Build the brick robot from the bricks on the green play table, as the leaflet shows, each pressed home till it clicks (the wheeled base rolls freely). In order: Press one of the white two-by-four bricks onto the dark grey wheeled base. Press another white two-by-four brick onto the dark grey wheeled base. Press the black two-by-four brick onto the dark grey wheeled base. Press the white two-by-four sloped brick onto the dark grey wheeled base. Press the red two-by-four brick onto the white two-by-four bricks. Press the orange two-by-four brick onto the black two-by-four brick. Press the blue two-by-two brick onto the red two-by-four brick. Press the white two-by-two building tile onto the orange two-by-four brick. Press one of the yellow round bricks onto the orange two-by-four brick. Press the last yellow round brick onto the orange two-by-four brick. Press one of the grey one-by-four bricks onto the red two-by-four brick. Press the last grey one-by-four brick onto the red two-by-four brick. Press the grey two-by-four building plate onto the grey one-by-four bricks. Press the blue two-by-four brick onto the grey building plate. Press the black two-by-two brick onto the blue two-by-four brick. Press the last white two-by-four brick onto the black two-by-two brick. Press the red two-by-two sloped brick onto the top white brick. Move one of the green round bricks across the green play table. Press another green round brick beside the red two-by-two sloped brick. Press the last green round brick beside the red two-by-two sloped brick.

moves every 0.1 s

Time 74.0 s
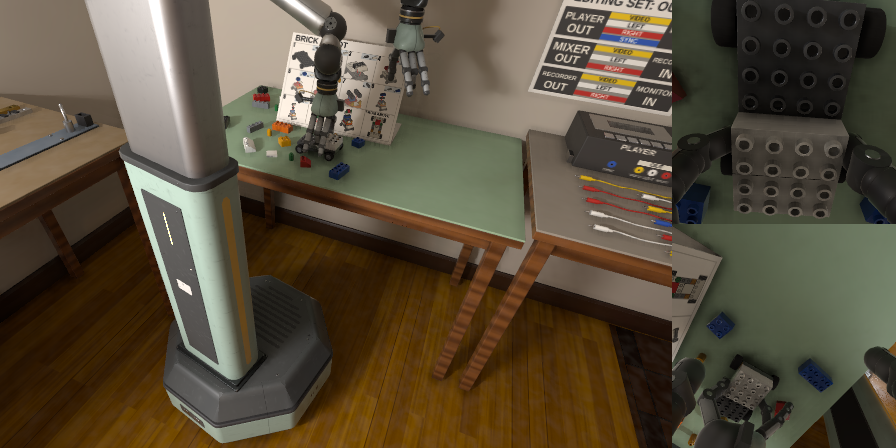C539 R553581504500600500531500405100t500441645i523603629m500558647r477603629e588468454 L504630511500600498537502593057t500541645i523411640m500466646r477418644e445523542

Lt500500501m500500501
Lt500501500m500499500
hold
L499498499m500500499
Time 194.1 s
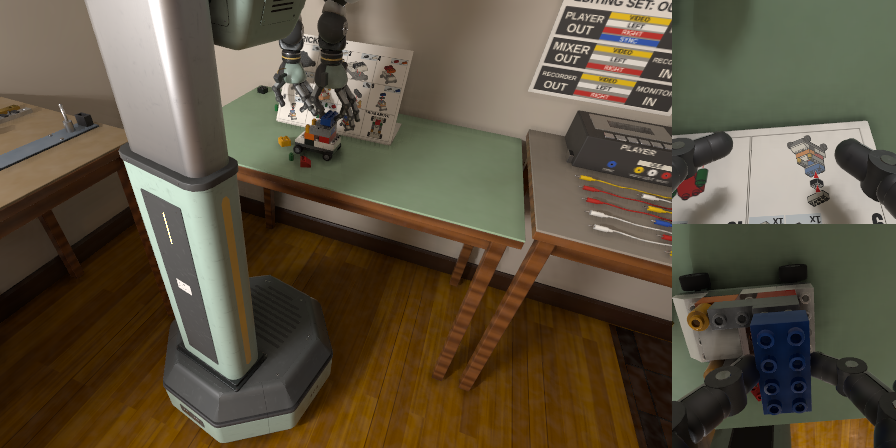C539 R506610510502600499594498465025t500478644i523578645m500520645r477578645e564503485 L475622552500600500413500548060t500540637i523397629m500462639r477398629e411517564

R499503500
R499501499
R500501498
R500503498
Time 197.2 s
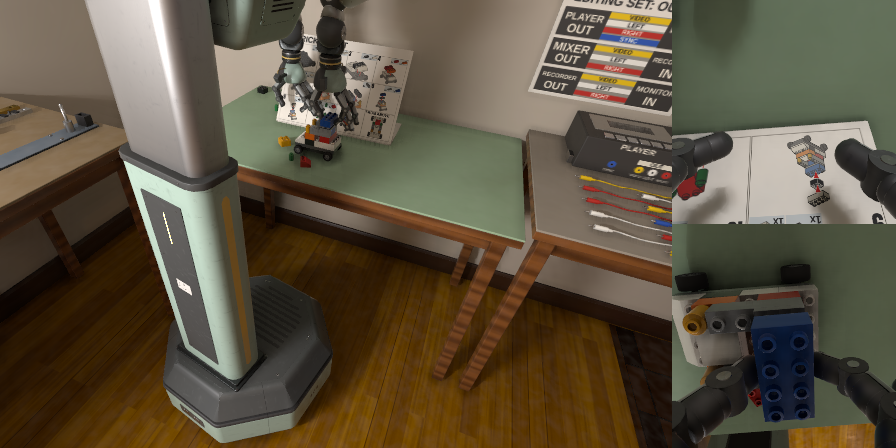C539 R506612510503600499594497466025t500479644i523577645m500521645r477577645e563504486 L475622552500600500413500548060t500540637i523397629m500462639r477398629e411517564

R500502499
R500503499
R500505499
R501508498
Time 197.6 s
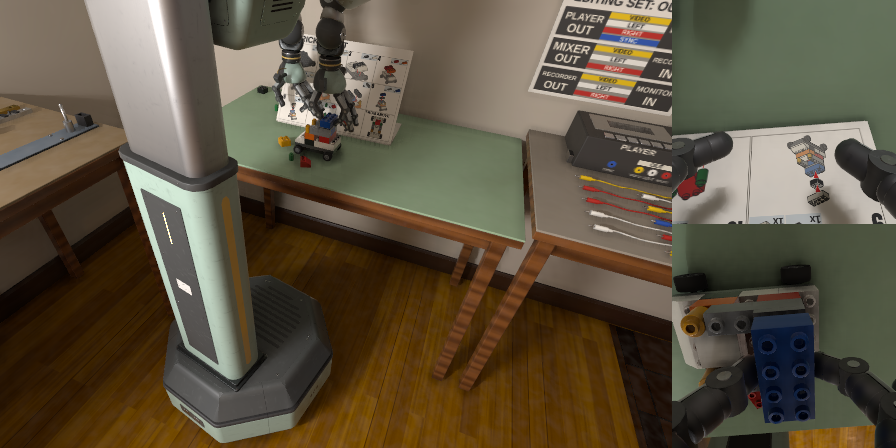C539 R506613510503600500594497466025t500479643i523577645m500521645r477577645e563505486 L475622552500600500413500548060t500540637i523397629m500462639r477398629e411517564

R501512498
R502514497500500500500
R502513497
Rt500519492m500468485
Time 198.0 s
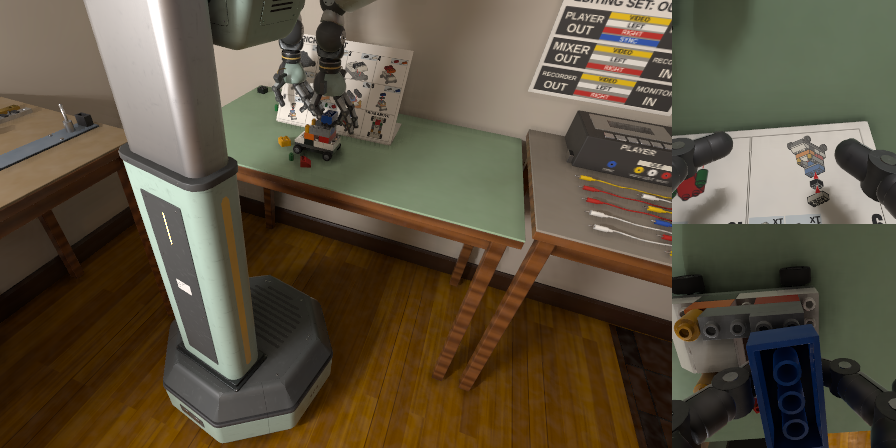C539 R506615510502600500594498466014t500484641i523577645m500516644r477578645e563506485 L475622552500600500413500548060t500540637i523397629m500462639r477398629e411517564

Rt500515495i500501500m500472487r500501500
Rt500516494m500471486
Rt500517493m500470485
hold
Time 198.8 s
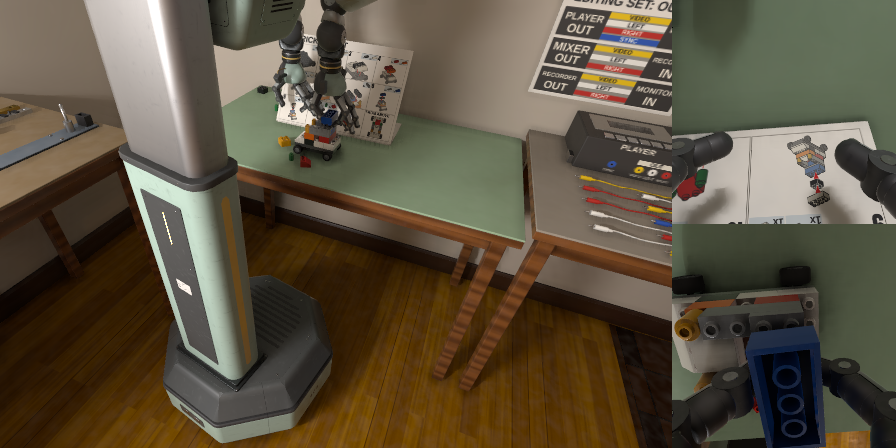C539 R506615510502600500594498465014t500484642i523581644m500516644r477581644e563506485 L475622552500600500413500548060t500540637i523397629m500462639r477398629e411517564

R501502497t500493503i500516490m500506503r500517490
R500502498t500491503i500513491m500507503r500514490
R499501498t500490504i500509493m500509503r500511491
R500501498t500490503m500505501r500507494
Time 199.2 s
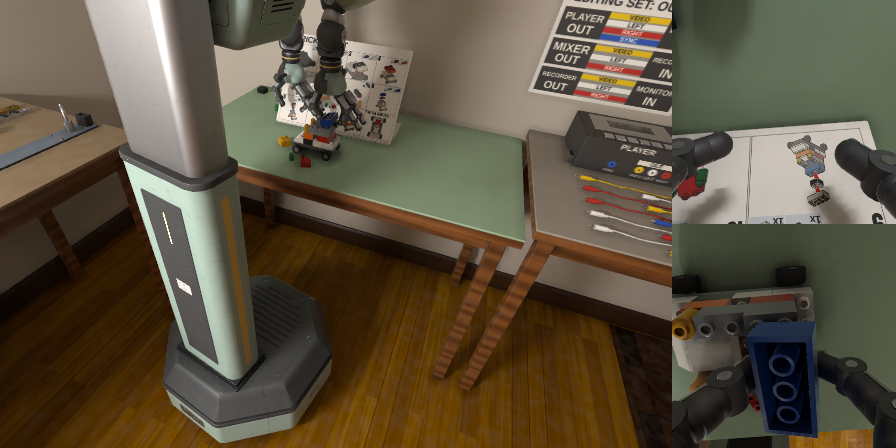C539 R506614510502600500594498466024t500480643i523599632m500522647r477599632e563506485 L475622552500600500413500548060t500540637i523397629m500462639r477398629e411517564

R500501498t500491503m500501500
hold
Rt500494502i500501499m500498499
Rt500495502
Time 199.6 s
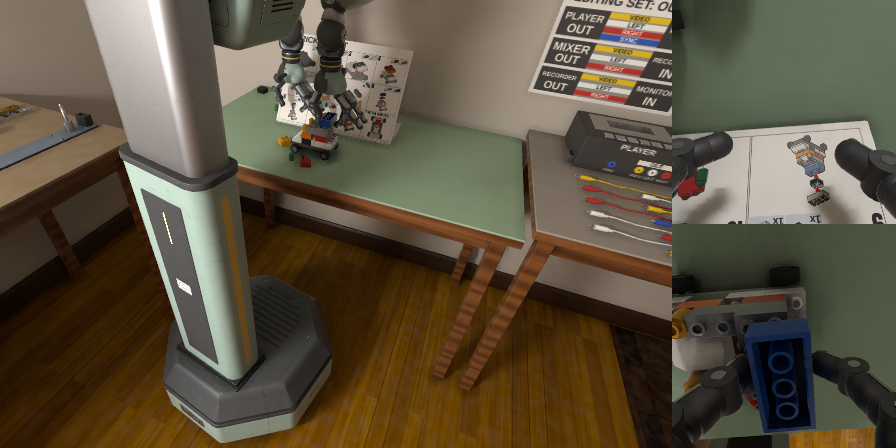C539 R506614510502600500594498466031t500475645i523602630m500523647r477603629e563505485 L475622552500600500413500548060t500540637i523397629m500462639r477398629e411517565

hold
Rt500497502
hold
Rt500498501
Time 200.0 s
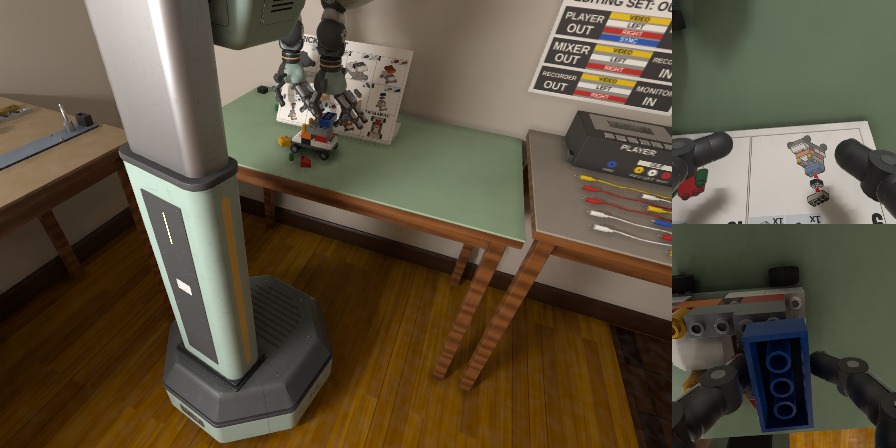C539 R506613510502600500594498466030t500474646i523603629m500522646r477603629e564505485 L475622552500600500413500548060t500540637i523397629m500462639r477398629e411517564

Rt500498501
R500502497t500496501m500502500
R500500497t500495500m500503500
R500498498t500494500
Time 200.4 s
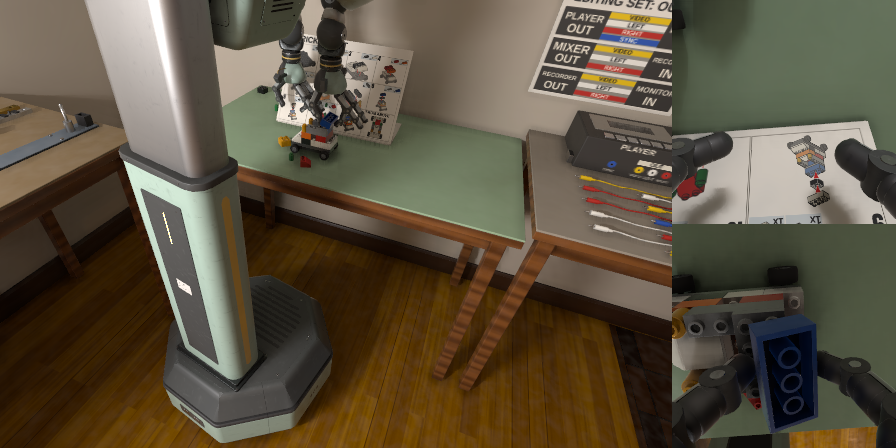C539 R506613510502600500594498465032t500473646i523603629m500523646r477603629e564505485 L475622552500600500413500548060t500540637i523397629m500462639r477398629e411517564

R499497498
R498495498t500497500
R499494499t500501500
R499494499t500503499
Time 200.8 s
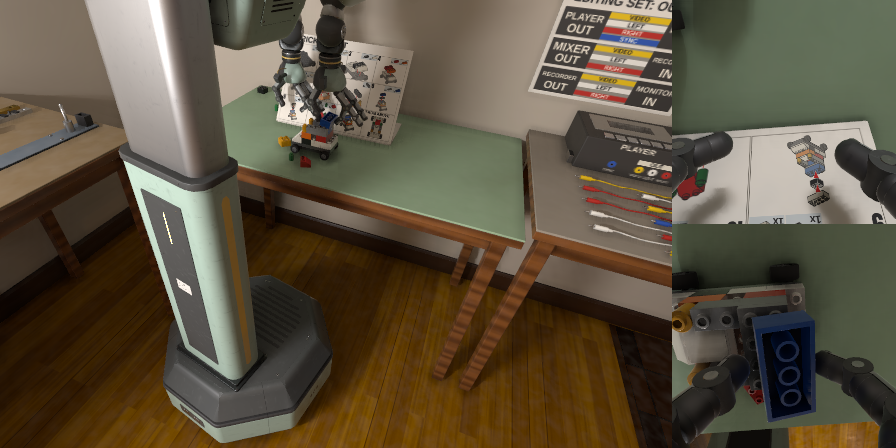C539 R506612509502600500594498466038t500469646i523603629m500525646r477603629e563504485 L475622552500600500413500548060t500540637i523397629m500462639r477398629e411517564

Rt500504499
R500499499
hold
hold
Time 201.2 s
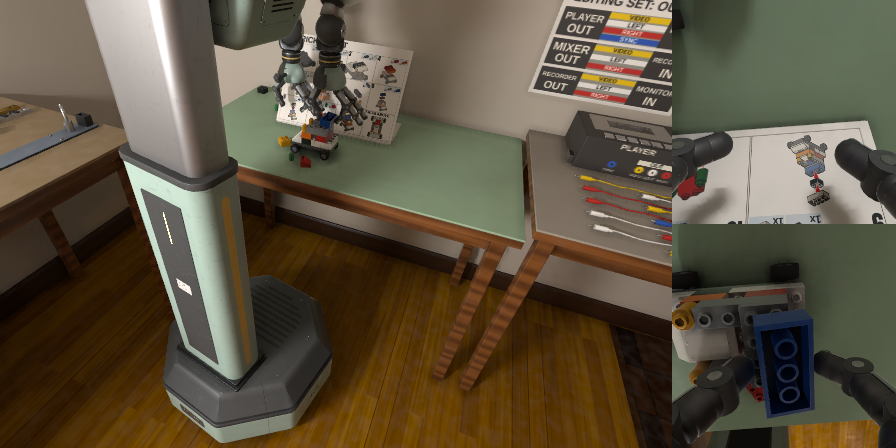C539 R505611509503600500594497466035t500472645i523603629m500525646r477603629e563504486 L475622552500600500413500548060t500540637i523397629m500462639r477398629e411517564

Rt500502500m500498500
R501500499t500505500m500495500
hold
Rt500505500m500495500
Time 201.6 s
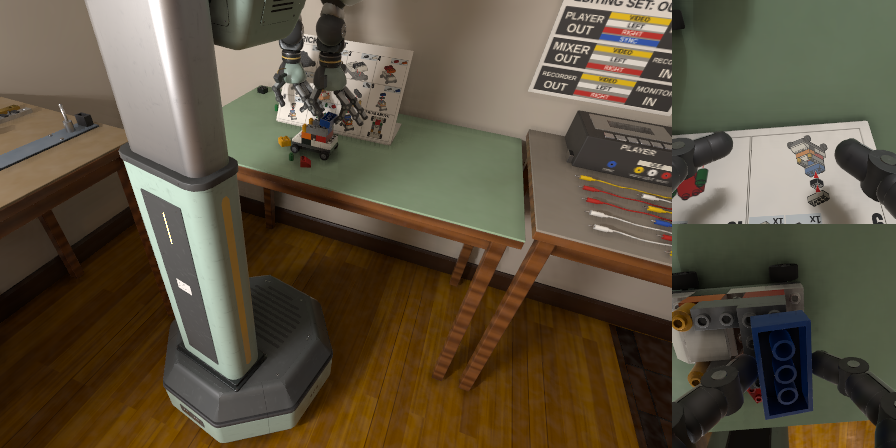C539 R506611509503600500594497466030t500475645i523603629m500523647r477603629e563504485 L475622552500600500413500548060t500540637i523397629m500462639r477398629e411517564

Rt500502499m500496499
Rt500507498i500496504m500487496r500495504
Rt500513496i500494505m500479492r500494505
Rt500514495i500494505m500478491r500494505
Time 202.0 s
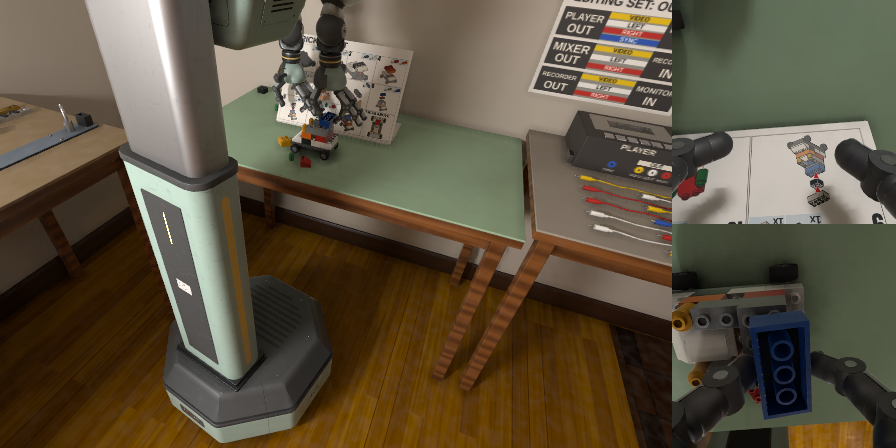C539 R506611509503600500594497466027t500476645i523599632m500520646r477599632e563504485 L475622552500600500413500548060t500540637i523397629m500462639r477398629e411517564

R500498499t500516494i500494505m500478491r500494505
R500493499i500494505r500494505
R502488497t500516495i500493505r500493505
R516488492500500498500r500493504
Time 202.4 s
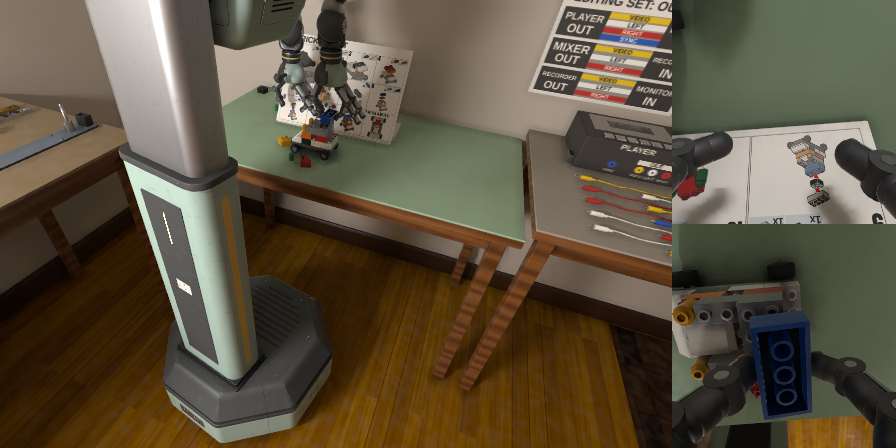C539 R507608509503600500594497466026t500477645i523592638m500520646r477592638e564502485 L475622552500600500413500548060t500540637i523397629m500462639r477398629e411517564

R532491486499500496500i500496503r500493504
R543501481498500495500i500495503r500493504
R546512480498500495500i500495503r500493504e522498479
R544520481499500495500i500498501r500493504
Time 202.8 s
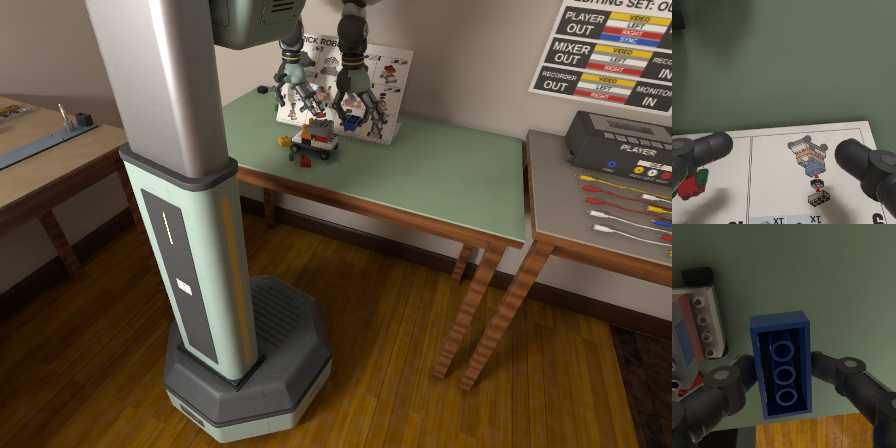C539 R523609502509600498593490466026t500477645i523587641m500520646r477585642e573499477 L475622552500600500413500548060t500540637i523397629m500462639r477398629e411517564

R541526482499500495500i500498501r500494503
R536533484498500496500i500498501
R531537487499500496500
R521538491500500497500i500497501r500498501
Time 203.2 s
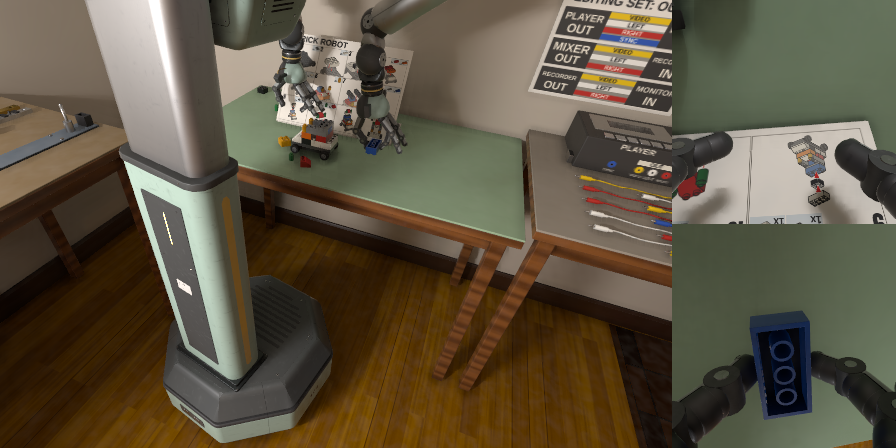C539 R540623495515599495593484466026t500477645i523584642m500520646r477579645e578506470 L475622552500600500413500548060t500540637i523397629m500462639r477398629e411517564

R511534495e501530491
R504524497i500497501e500524493
R500513498i500496502e498513498
R499506500e498507500
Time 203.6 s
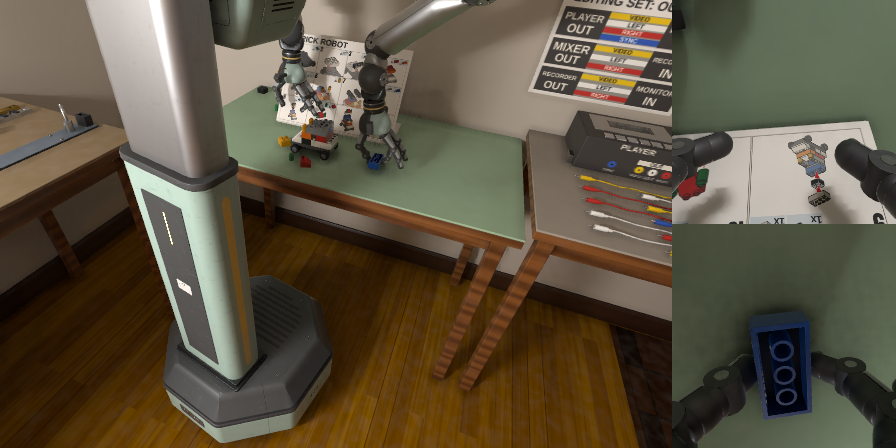C539 R542635494517599495592483466026t500477645i523580644m500520646r477578645e578515467 L475622552500600500413500548060t500540637i523397629m500462639r477398629e411517564

R499503499
R500501499
hold
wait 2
R499500500t500508498m500489497
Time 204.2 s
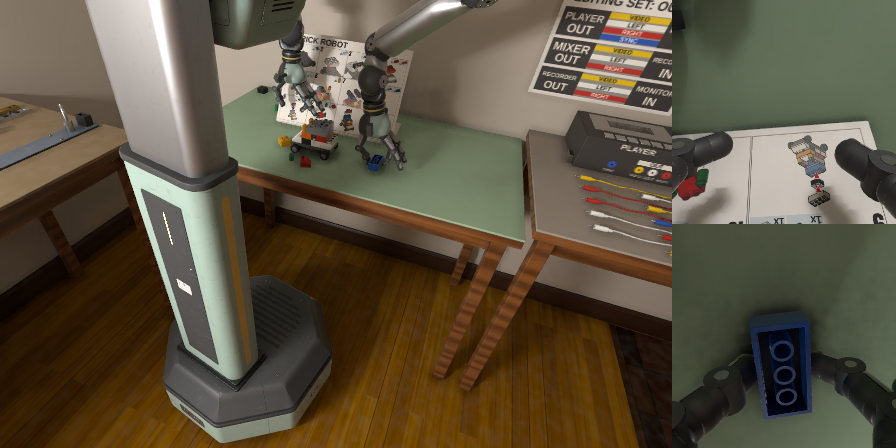C539 R543636494517599495592483466026t500477645i523579645m500520646r477578645e578516467 L475622552500600500413500548060t500540637i523397629m500462639r477398629e411517564

Rt500501500m500499500
R499500499t500499500m500501500
hold
Rt500498500m500500499
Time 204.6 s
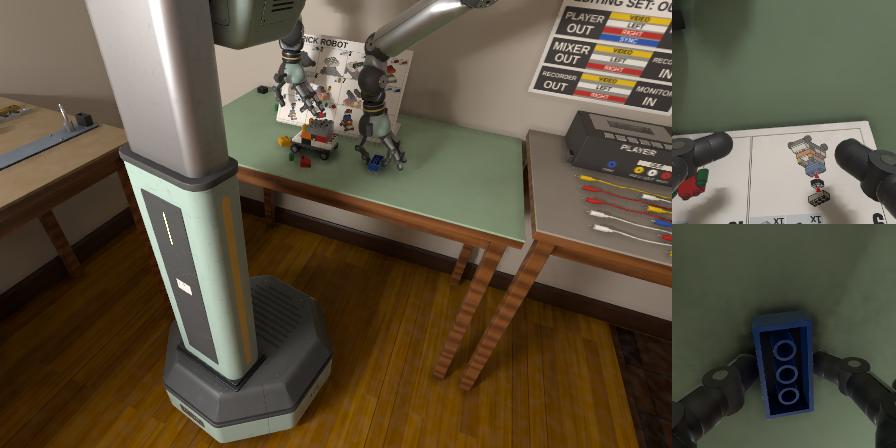C539 R542636494516599496592483466030t500476645i523579645m500523647r477578645e578517467 L475622552500600500413500548060t500540637i523397629m500462639r477398629e411517564

R500499499t500498500
R500490499t500494500i500502499m500504500r500502499
R499480499500503499500t500489500i500513493m500509500r500513493
R500479500502517499500t500487500i500518489m500512500r500516491
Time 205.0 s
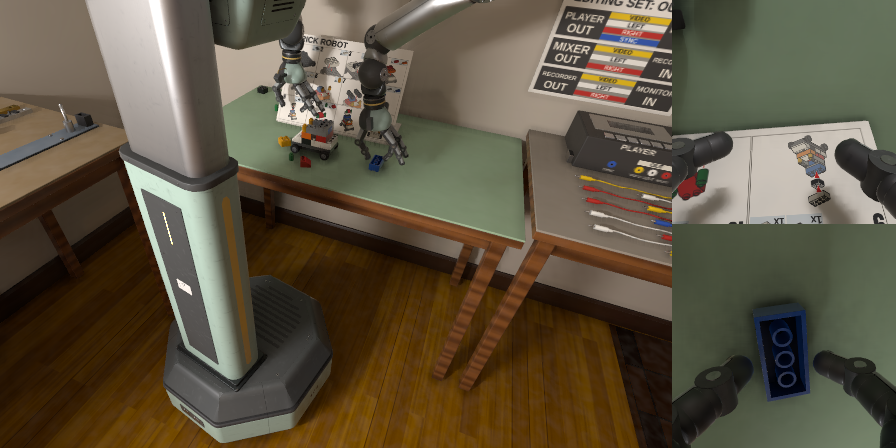C539 R542630494517598495591483461041t500470645i523585642m500528646r477584643e579514467 L475622552500600500413500548060t500540637i523397629m500462639r477398629e411517564

R501485499504532500500t500488500i500518488m500513500r500516491
R501490499505540501500t500488500m500512500r500513491
R501494498505541501500t500488500i500508494m500512500r500509493
R502497498505542501500i500505496r500504496
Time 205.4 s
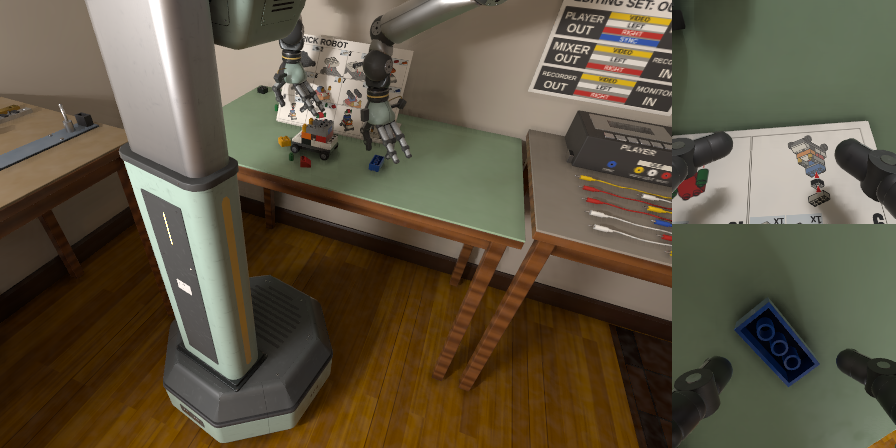C539 R543627494512599493553488416068t500456645i523600631m500542646r477599632e582514462 L475622552500600500413500548060t500540637i523397629m500462639r477398629e411517564

R502497499505542502500r500504496e508502486
R502498499505541503500i500501499
R501499499506540504500i500502498
R501500497506540505500
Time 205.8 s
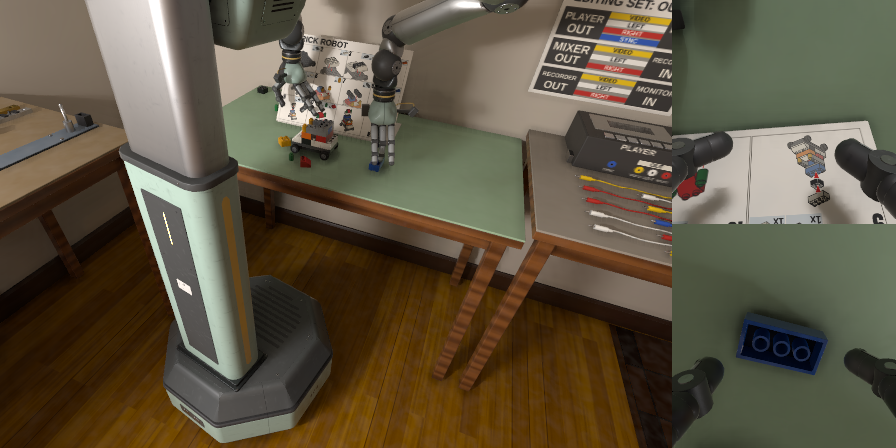C539 R544626494505600495500495400075t500453645i523600631m500545646r477602630e586516454 L475622552500600500413500548060t500540637i523397629m500462639r477398629e411517564

R502501498506537504500
R501501499504523503500
R500500499502508501500
hold
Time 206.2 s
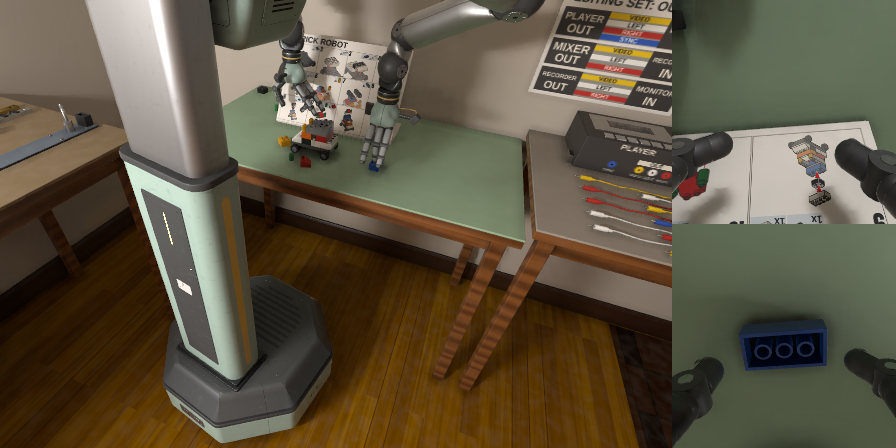C539 R544627494500600500465500406075t500453645i523600631m500545646r477602629e588518446 L476622552500600500413500548060t500540637i523397629m500462639r477398629e411517564

hold
R499502499497500493500
R498505499494500486500e481504541
R497506500493500483500e473503551
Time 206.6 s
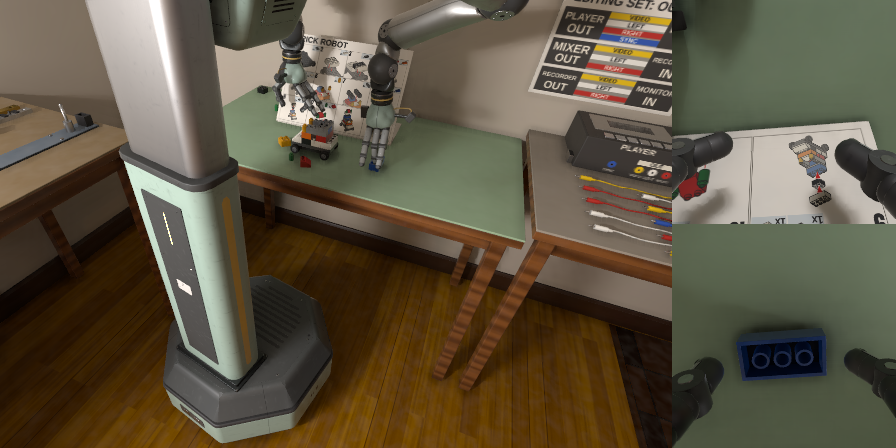C539 R544629493513599495465500406075t500453645i523600631m500545646r477602629e585519455 L476622552500600500413500548060t500540637i523397629m500462639r477398629e411517564

R498506500494500483500e471500549
R498509500497500489500e478502532
R499513499
R501513498
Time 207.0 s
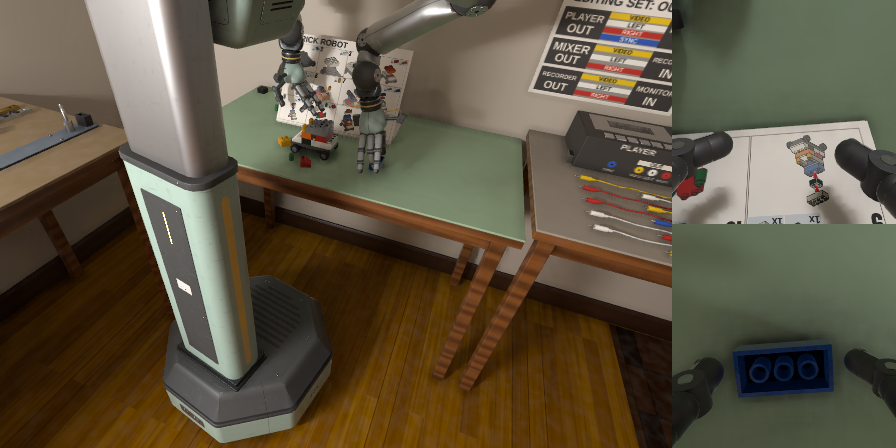C539 R544633493526596490465500406075t500452645i523600631m500545646r477602629e576521468 L475622552500600500413500548060t500540637i523397629m500462639r477398629e411517564

R501510498
R499506499
hold
hold
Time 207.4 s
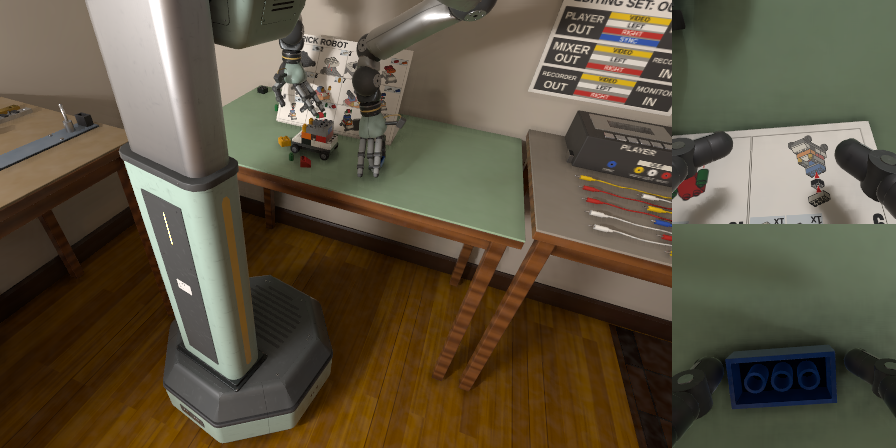C539 R544636493525596491465500406075t500452645i523600631m500545646r477602629e575523468 L475622552500600500413500548060t500540637i523397629m500462639r477398629e411517564

hold
Rt500501500i500502498m500498500
Rt500505500m500495500
Rt500508500
Rt500510500m500495500
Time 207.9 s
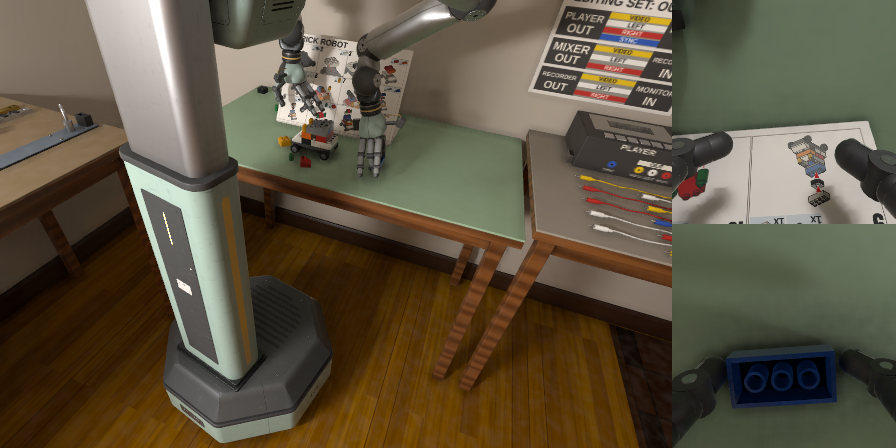C539 R544636493525596491465500406069t500456645i523600632m500542646r477602629e575523468 L475622552500600500413500548060t500540637i523397629m500462639r477398629e411517564

Rt500505500m500495500
Rt500504500m500495500
Rt500501500m500498500
Rt500505500i500502498m500493500r500498502
Rt500509499i500498501m500488499r500495504
Rt500511498i500495504m500485498r500494505
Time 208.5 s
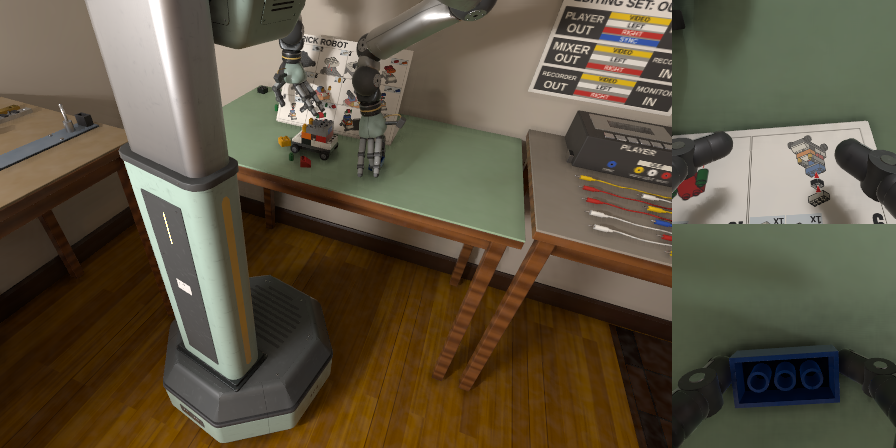C539 R544636493525596491465500406060t500461645i523599632m500539646r477602630e575523468 L475622552500600500413500548060t500540637i523397629m500462639r477398629e411517564

Ri500494505r500494505
Rt500511498i500495504m500484497r500494505
Ri500497502r500493505
Ri500497502r500493504
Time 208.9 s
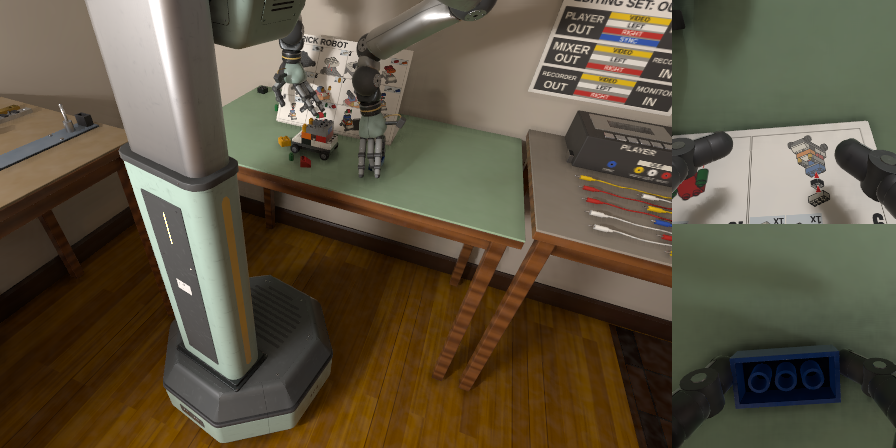C539 R544636493525596491465500406059t500462645i523591639m500538646r477594636e575523468 L475622552500600500413500548060t500540637i523397629m500462639r477398629e411517564

Rr500493504
R500498499i500498501r500493504
R500491499i500497501r500493504
R500484499500500502500i500497502r500493504
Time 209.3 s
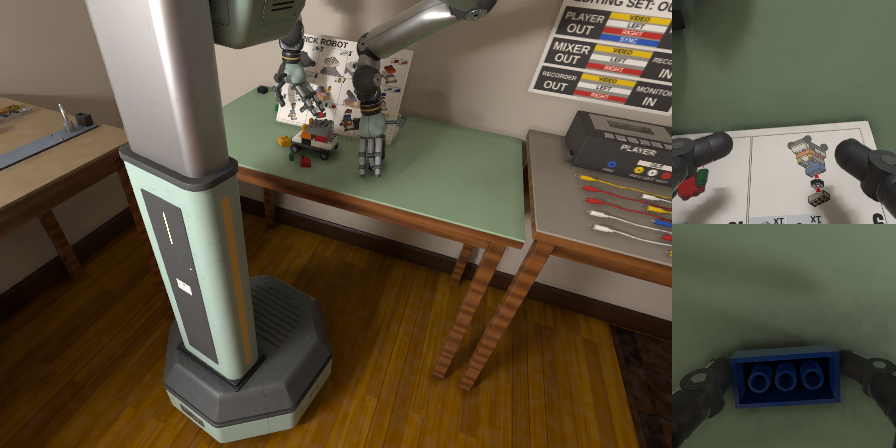C539 R544634493525596491465500406059t500462645i523588640m500538646r477585641e576522468 L475622552500600500413500548060t500540637i523397629m500462639r477398629e411517564

R501479499503500510500i500496502r500493503
R502478498507500518500i500495503r500495503
R503485497508500522500i500497501
R503496497508500523500i500497501r500498501
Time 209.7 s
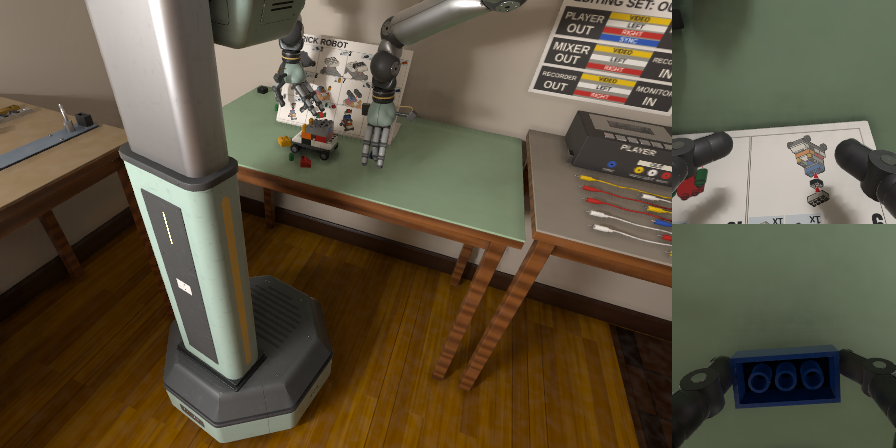C539 R544626493504600498465499406059t500462645i523583643m500538646r477579645e587515451 L475622552500600500413500548060t500540637i523397629m500462639r477398629e411517564

R503502498509500523500
R503502499509500523500i500496502
R503502499509500523500
R503503499509500523500
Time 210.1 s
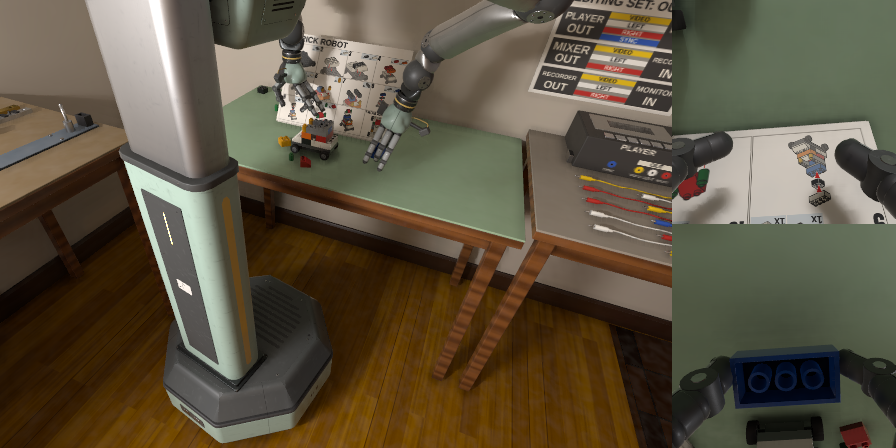C539 R545627493470595511465499406059t500462645i523580644m500538646r477577645e593516429 L475622552500600500413500548060t500540637i523397629m500462639r477398629e411517564

R503503498509500523500
R503504498509500522500
R502512498506500513500e498509497
R501520499
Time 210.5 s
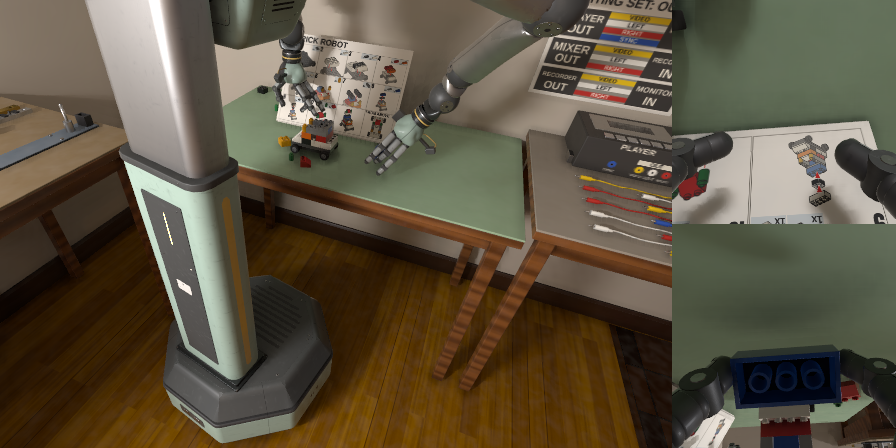C539 R546630492445581520465500406058t500462645i523579645m500538646r477577645e593520422 L476622552500600500413500548060t500540637i523397629m500462639r477398629e411517564

R499519500
R499514499500500500500
R501509498
R503508495
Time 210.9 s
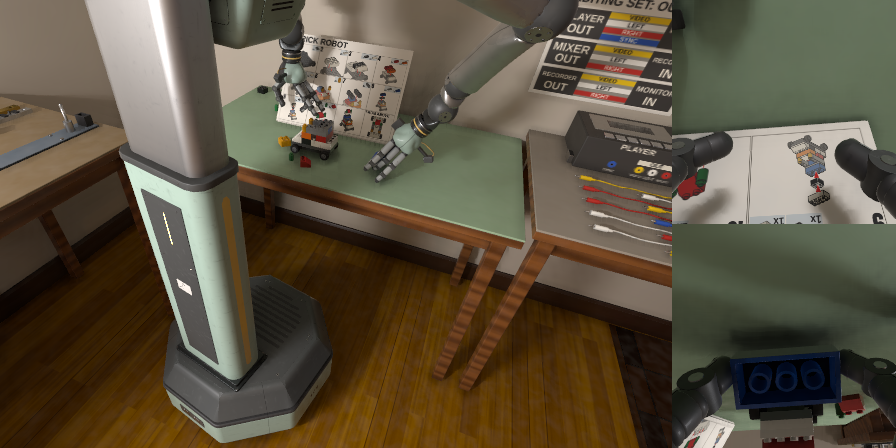C539 R546635493444580520465499406058t500462645i523581644m500538646r477577645e592522425 L475622552500600500413500548060t500540637i523397629m500462639r477398629e411517564

R505508494
R505508494
R504507495
L500499499
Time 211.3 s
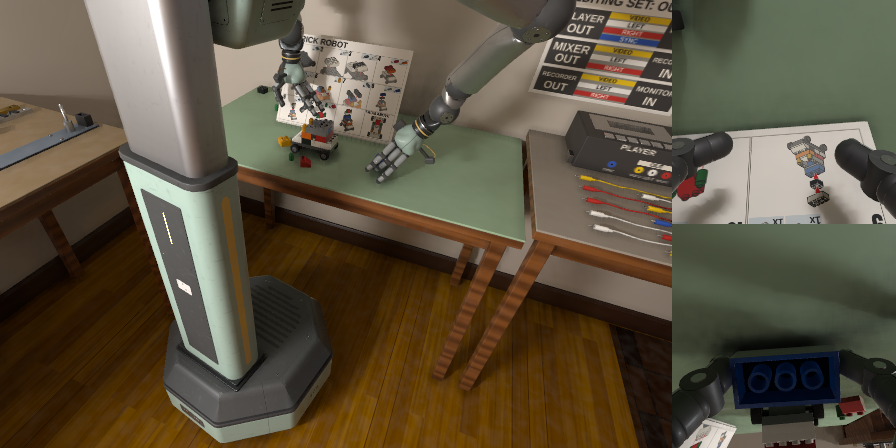C539 R547636493443580519465497407059t500462645i523584642m500538646r477577645e592523425 L475622552500600500413500548060t500540637i523397629m500462639r477398629e411517564

hold
hold
Rt500505499i500497501m500492499
R502505495t500500501i500501500m500499500
